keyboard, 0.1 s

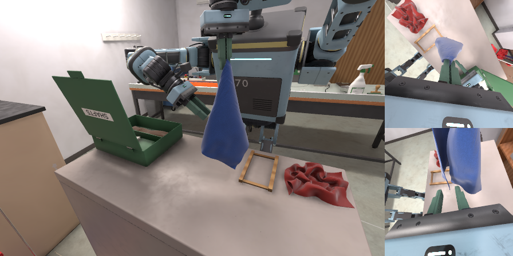R 30 210 536, 71 64 -28, -36 0 -93, 30. L 84 57 490, 3 99 -14, -98 0 -19, 2. Base. Camera 420, -2 44 90, 100 5 0

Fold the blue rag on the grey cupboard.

R> d2 f2 s1
